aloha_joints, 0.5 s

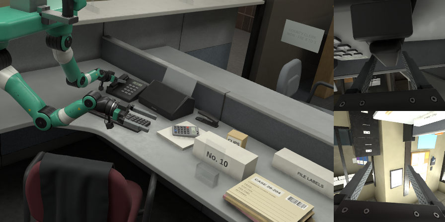R joints -10 42 90 -1 -51 7, 655 -88 366, 97 16 -16, -14 98 12, 80. L joints 94 25 61 -147 24 143, 10 811 73, 16 90 -40, -98 17 0, 58. Torso joints 202. Base. Camera 1221 -1356 1111, -33 83 -44, 90 42 12
[1.644, 0.445, 1.061, -2.560, 0.423, 2.500, 0.72, -0.171, 0.727, 1.572, -0.009, -0.888, 0.129, 1.00, 0.202, 0.000, 0.000, 0.000]

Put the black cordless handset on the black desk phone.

[1.685, 0.224, 1.596, -2.734, 0.721, 2.709, 0.72, -0.171, 0.727, 1.572, -0.009, -0.889, 0.129, 1.00, 0.202, 0.000, 0.000, 0.000]
